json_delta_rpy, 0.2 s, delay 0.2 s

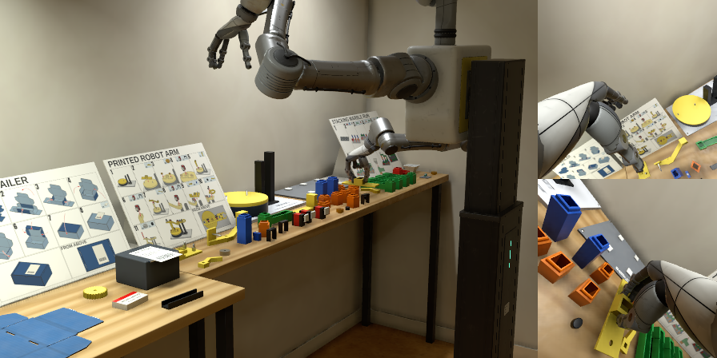R 513 -337 66, 2 -26 -97, 100 3 1, 29, tips 14 22 134, 26 68 136, 7 68 135, -11 43 70. L 555 383 527, 0 0 -100, -100 0 0, 104, tips 9 10 133, 25 -112 135, 6 -113 135, -11 -113 131. Base. Camera -758 2057 604, 57 -80 -20, -82 -58 0

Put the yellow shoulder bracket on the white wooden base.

{"right": {"position": {"x": 15.0, "y": 43.3, "z": 32.4}, "rotation": {"roll": 0.3, "pitch": 0.1, "yaw": 7.4}, "grip": 0.13, "thumb": {"thumb_x": 0.3, "thumb_y": 1.9, "thumb_z": -1.2}, "index": {"index_x": -0.3, "index_y": -2.2, "index_z": -1.1}, "middle": {"middle_x": 0.0, "middle_y": -1.7, "middle_z": -0.6}, "ring": {"ring_x": 0.0, "ring_y": 0.0, "ring_z": -1.0}}, "left": {"position": {"x": 0.1, "y": 0.3, "z": -0.1}}}
